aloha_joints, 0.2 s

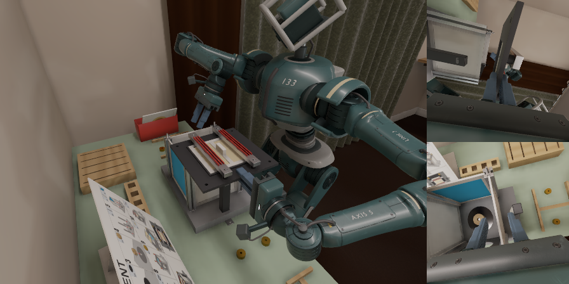R joints 114 39 -96 136 -100 87 -82, 376 -110 208, 48 -1 -87, 0 -100 1, 40. L joints 87 77 -102 96 3 71 -17, 417 239 231, 0 -100 0, 0 0 100, 8. Torso joints 376. Base. Camera 697 615 626, -40 -74 -54, -88 47 0
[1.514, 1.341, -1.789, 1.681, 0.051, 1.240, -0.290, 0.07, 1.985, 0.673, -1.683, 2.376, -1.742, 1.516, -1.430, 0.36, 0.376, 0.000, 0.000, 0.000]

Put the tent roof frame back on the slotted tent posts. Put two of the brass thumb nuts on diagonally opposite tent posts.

[1.506, 1.339, -1.788, 1.681, 0.070, 1.244, -0.302, 0.00, 2.045, 0.762, -1.590, 2.256, -1.457, 1.581, -1.653, 0.36, 0.376, 0.000, 0.000, 0.000]
